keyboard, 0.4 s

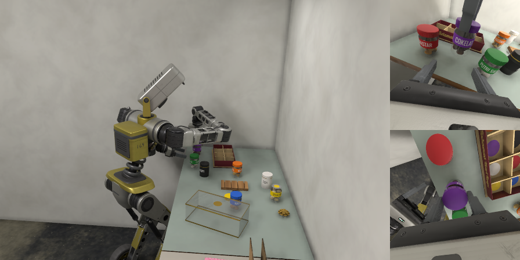R 29 812 1941, 0 100 0, 99 0 -12, 55. L -56 888 1936, 93 34 15, 16 0 -99, 84. Base. Camera 938, 1 35 94, 100 -2 0

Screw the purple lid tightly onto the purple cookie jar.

R> a7 w1 q46 x10 L> a1
